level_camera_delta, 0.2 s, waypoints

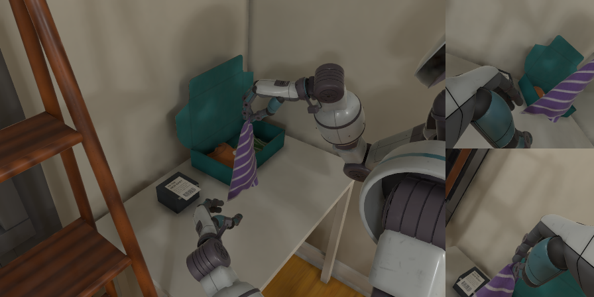R 79 592 992, -46 87 19, -81 -50 32, 0, tips 22 53 151, 31 70 154, 6 65 152. L 3 824 816, 59 41 69, 76 0 -65, 54, tips 21 -21 153, 30 -95 154, 5 -96 154. Base. Camera 999, -1 58 81, 100 1 0

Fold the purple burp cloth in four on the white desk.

R501499500500489500500t501515494i499485494m500498499 L500500500500500500501t500500500i500500500m500500500 B500500500
